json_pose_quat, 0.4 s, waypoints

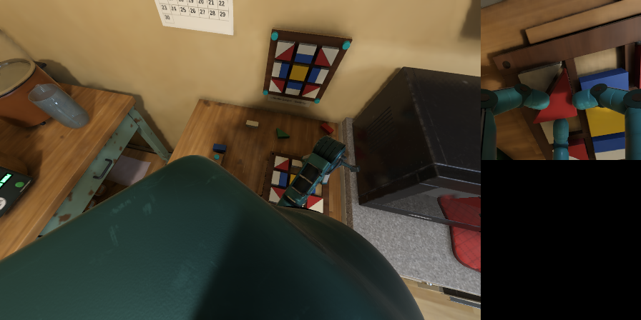R 473 96 47, 1 1 -100, -100 8 -1, 30, tips 0 -23 136, 20 12 136, -20 12 136. Base. Head 54 62. Camera 68 52 672, 27 37 -89, 81 -59 0
{"arm": {"position": [0.473, 0.096, 0.047], "rotation": [0.006, -0.678, 0.735, 0.002], "gripper": 0.030, "thumb": [0.000, -0.023, 0.136], "index": [0.020, 0.012, 0.136], "middle": [-0.020, 0.012, 0.136]}, "base": [0.000, 0.000, 0.000], "head": [0.937, 1.089]}

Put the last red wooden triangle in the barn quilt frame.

{"arm": {"position": [0.475, 0.096, 0.035], "rotation": [0.009, -0.677, 0.735, 0.000], "gripper": 0.015, "thumb": [0.000, -0.012, 0.130], "index": [0.007, 0.002, 0.126], "middle": [-0.007, 0.002, 0.126]}}
